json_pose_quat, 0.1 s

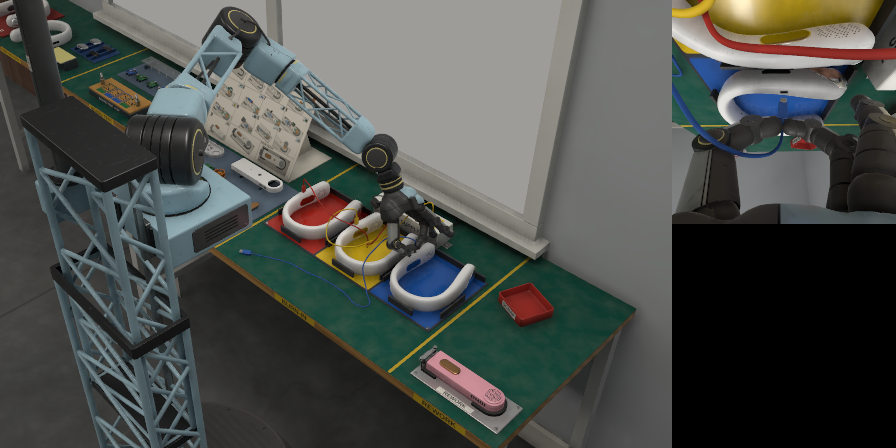R 660 -165 86, 5 -48 -87, 100 1 4, 0, tips 0 -14 159, 30 95 176, 0 8 159, -30 101 174. Base. Camera -637 -1230 1489, 54 57 -62, 73 -68 0
{"arm": {"position": [0.660, -0.165, 0.086], "rotation": [0.193, 0.683, 0.686, -0.160], "gripper": 0.000, "thumb": [0.000, -0.014, 0.159], "index": [0.030, 0.095, 0.176], "middle": [0.000, 0.008, 0.159], "ring": [-0.030, 0.101, 0.174]}, "base": [0.000, 0.000, 0.000]}

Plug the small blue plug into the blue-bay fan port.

{"arm": {"position": [0.659, -0.161, 0.086], "rotation": [0.248, 0.669, 0.670, -0.204], "thumb": [0.000, -0.005, 0.153], "middle": [0.000, -0.006, 0.151], "ring": [-0.030, 0.107, 0.170]}}
